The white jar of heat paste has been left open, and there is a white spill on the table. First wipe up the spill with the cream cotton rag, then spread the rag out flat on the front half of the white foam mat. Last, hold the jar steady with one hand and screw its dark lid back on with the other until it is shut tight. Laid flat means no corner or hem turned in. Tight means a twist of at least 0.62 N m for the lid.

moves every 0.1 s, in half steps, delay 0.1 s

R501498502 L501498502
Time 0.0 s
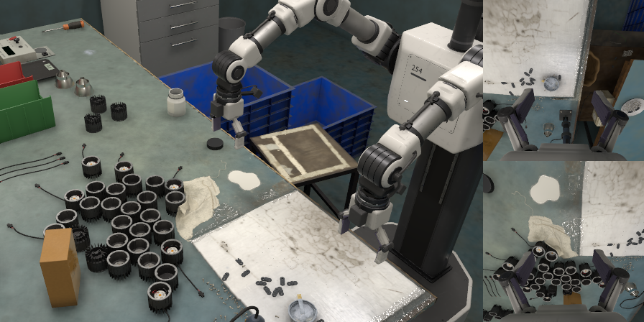C536 R498703553500600500561500420096e557619598 L574704454500600500561500421096e632619499

R499502498497506500500 L510500503501498502500
R496510495493518500500 L521502504504496502500
R490524487484536499500 L540504507508490504500
R484536479474556499500 L561508511513486508500
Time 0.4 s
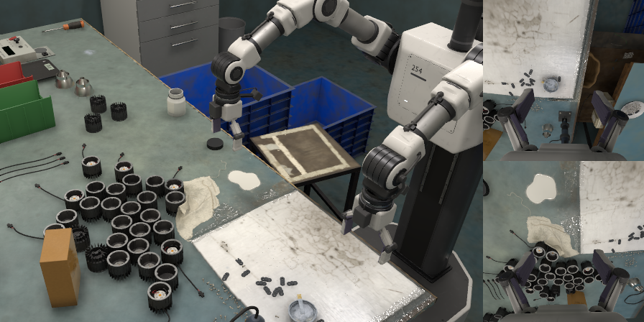C536 R497706551500600495549495413096e555620598 L578704455499600503564503423096e635616498

R478544474469572499500 L575512513517482509500
R477546473468580497488 L582512513517480509500
R478546474470584493500 L588512513520478510500
R480542477470584487476 L589514515520478510500
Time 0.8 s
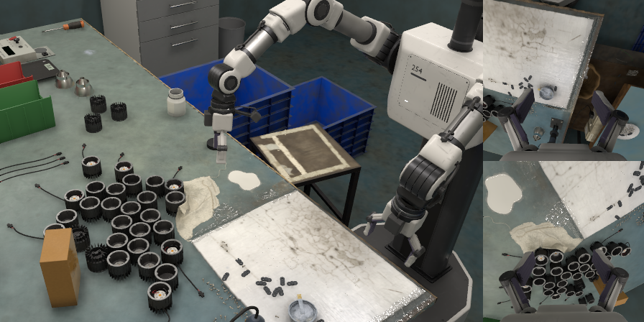C536 R492716545495597475496475403084e551624600 L594707457489598515573518434096e651609491

R483538481472582483500 L585514513519480508500
R484536485473584478485 L581512514518482507500
R485536486473584475500 L566508510515484506500
R486536485475584477485 L544506509511490504500
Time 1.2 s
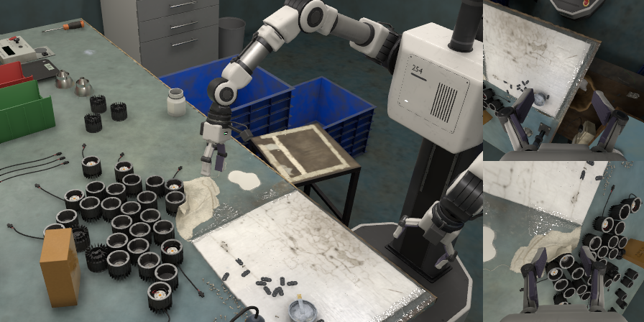C536 R488724541490592462439464430058e547629600 L610710460480595525580530448096e670607482

R485538486476584475500 L525502506506494501500
R485538486473584475491
R481540482475580477500 L501498502
R477544477475574477500
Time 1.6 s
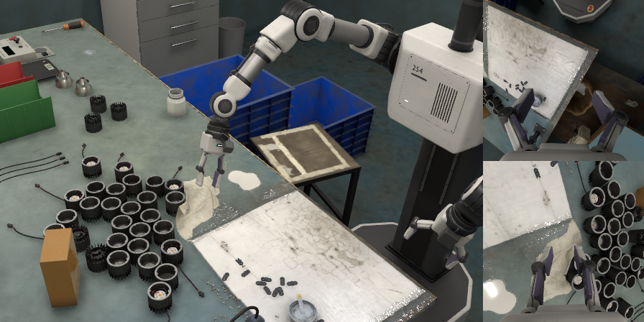C536 R484734537480587455404473491038e546636598 L613711460479594527581532451096e674608480

R471550469476568478500
R467556460477562480500
R463558455477556480500
R465556457478550481500
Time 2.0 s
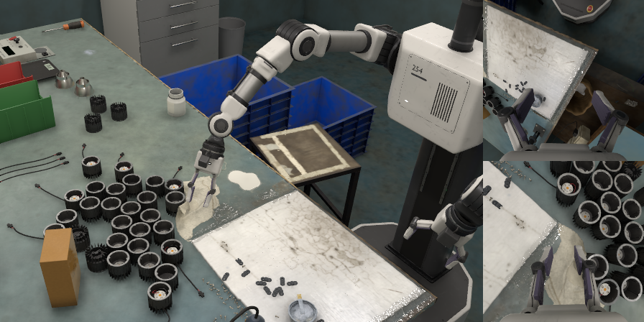C536 R477744529474584452406488531038e543651593 L613711460479594527581532451096e674608480

R472546466482542486500
R482530476486530491500
R490512487490516497500
R498504497
